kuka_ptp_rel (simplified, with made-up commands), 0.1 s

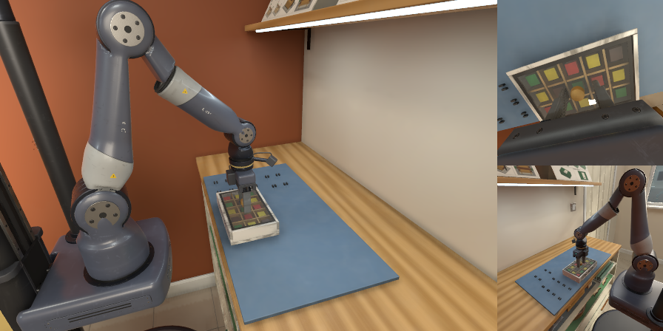R joints -13 25 107 0 48 14, 407 78 64, 0 0 -100, -2 -100 0, 48. Torso joints 498. Base. Camera 250 -600 509, 23 88 -42, 96 -27 -5

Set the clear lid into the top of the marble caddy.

GRIP(54.7)
